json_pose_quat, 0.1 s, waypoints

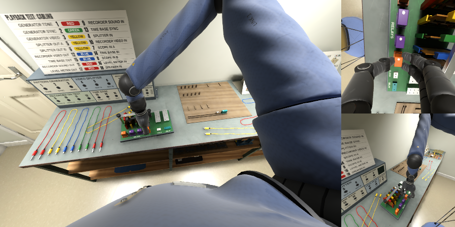R 525 98 76, 6 0 -100, 99 11 6, 14, tips 0 -18 176, 15 18 178, -15 18 178. Base. Head -7 52. Camera 131 -11 713, 61 -7 -79, -12 -99 0
{"arm": {"position": [0.525, 0.098, 0.076], "rotation": [0.020, 0.665, 0.746, 0.020], "gripper": 0.014, "thumb": [0.000, -0.018, 0.176], "index": [0.015, 0.018, 0.178], "middle": [-0.015, 0.018, 0.178]}, "base": [0.000, 0.000, 0.000], "head": [-0.122, 0.903]}

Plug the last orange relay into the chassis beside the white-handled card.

{"arm": {"position": [0.525, 0.095, 0.073], "rotation": [0.017, 0.666, 0.745, 0.017], "gripper": 0.000, "thumb": [0.000, 0.015, 0.159], "index": [0.015, -0.012, 0.163], "middle": [-0.015, -0.012, 0.163]}, "head": [-0.123, 0.899]}
